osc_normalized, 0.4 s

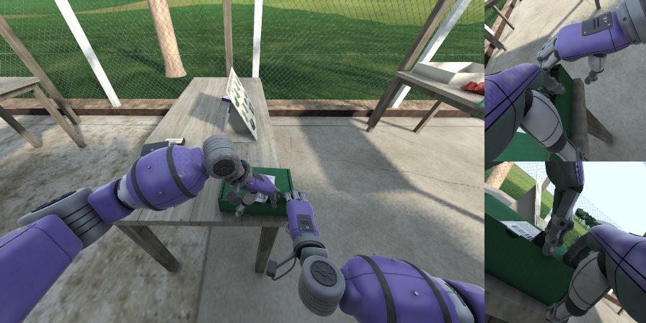R 438 -142 840, 58 -6 -81, 81 -8 59, 74, tips 15 2 124, 22 91 125, 4 91 125, -12 92 121. L 427 -43 875, -10 9 -99, -37 92 12, 96, tips 15 12 123, 21 -104 125, 5 -114 124, -12 -106 122. Base. Head 0 43. Camera 177 0 1291, 73 0 -68, 0 -100 0

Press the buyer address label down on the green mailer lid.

[-0.002, 0.001, 0.039, 0.000, 0.000, 0.000, -0.50, 0.000, 0.000, 0.000, -0.007, 0.006, 0.001, 0.000, 0.006, -0.004, 0.000, 0.000, 0.000, 0.002, 0.004, 0.045, 0.000, 0.000, 0.000, -1.00, 0.000, 0.000, 0.000, 0.000, 0.000, 0.000, -0.001, 0.044, -0.006, 0.000, 0.000, 0.000, 0.000, 0.000, 0.000, 0.000, 0.000]
